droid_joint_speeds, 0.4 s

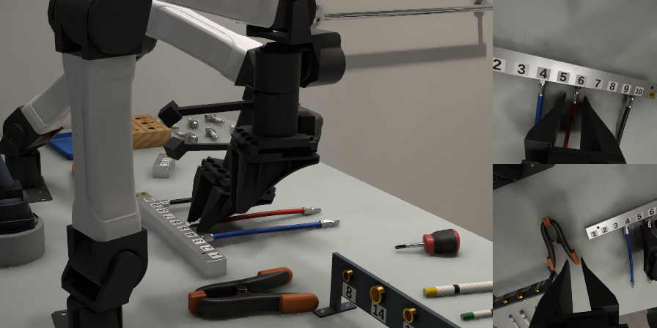R joints 19 -1 106 76 90 23, 267 -210 919, -2 0 -100, 8 100 0, 21. L joints 47 49 62 84 82 54, 275 -21 823, -28 10 -95, -11 98 13, 30. Camera -97 -1124 1278, 36 88 -30, 93 -37 2

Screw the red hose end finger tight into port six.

[0.00, 0.00, 0.00, 0.00, 0.00, 0.00, 0.72, 0.00, 0.00, 0.00, 0.00, 0.00, 0.00, 0.74]
